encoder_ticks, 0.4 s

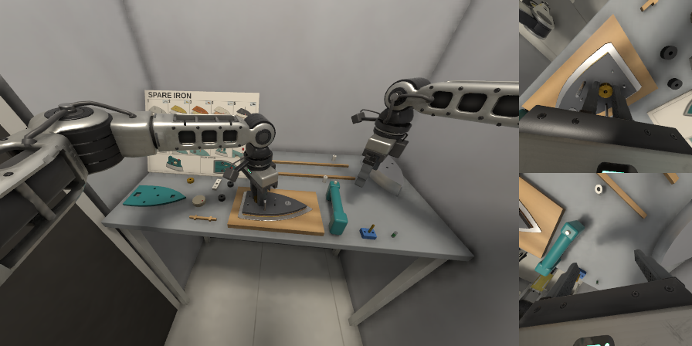R joints 109 39 -115 74 -72 82 -18, 538 -264 112, 0 1 -100, 76 -65 0, 99. L joints 93 17 -99 83 94 -83 -168, 478 43 47, 0 1 -100, 80 60 0, 22. Torso joints 328. Base. Camera 126 8 414, 79 7 -61, 9 -100 0
3289,2492,742,2892,1228,2983,1838,99,3105,2246,923,2993,3114,1107,137,22,328,0,0,2048

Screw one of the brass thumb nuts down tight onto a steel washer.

3292,2492,742,2891,1230,2986,1838,99,3117,2245,913,2991,3129,1111,396,37,326,0,0,2048
